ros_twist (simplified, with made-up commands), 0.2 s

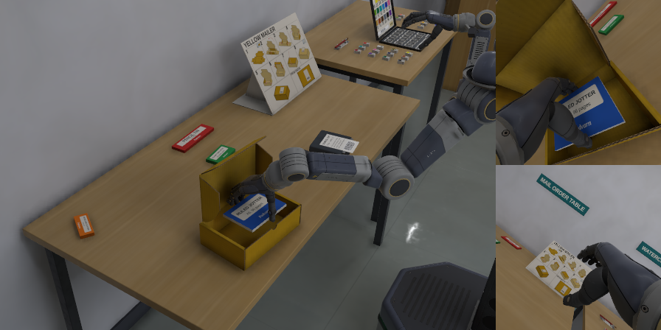R 430 -330 327, 67 22 -71, 68 22 70, 83, tips 15 -2 124, 21 96 126, 4 96 125, -12 97 122, -27 93 108. L 534 556 95, 4 0 -100, -100 9 -4, 96, tips 8 12 122, 21 -104 123, 3 -105 123, -13 -111 120, -30 -108 100. Base. Camera -72 1557 1040, 44 -70 -57, -84 -54 1

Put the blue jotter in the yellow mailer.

right_twist: {linear: {x: 0.000, y: 0.000, z: 0.000}, angular: {x: 0.00, y: 0.00, z: 0.00}}
right_gripper: {position: 0.084}
right_thumb: {thumb_x: 0.000, thumb_y: 0.000, thumb_z: 0.000}
right_index: {index_x: 0.000, index_y: 0.000, index_z: 0.000}
right_middle: {middle_x: 0.000, middle_y: 0.000, middle_z: 0.000}
right_ring: {ring_x: 0.000, ring_y: 0.000, ring_z: 0.000}
right_little: {little_x: 0.000, little_y: 0.000, little_z: 0.000}
left_twist: {linear: {x: 0.035, y: 0.004, z: -0.101}, angular: {x: 0.01, y: 0.04, z: 0.00}}
left_gripper: {position: 0.086}
left_thumb: {thumb_x: 0.000, thumb_y: 0.000, thumb_z: 0.000}
left_index: {index_x: 0.000, index_y: 0.000, index_z: 0.000}
left_middle: {middle_x: 0.000, middle_y: 0.000, middle_z: 0.000}
left_ring: {ring_x: 0.000, ring_y: 0.000, ring_z: 0.000}
left_little: {little_x: 0.000, little_y: 0.000, little_z: 0.000}
cmd_vel: {linear: {x: 0.000, y: 0.000}, angular: {z: 0.00}}
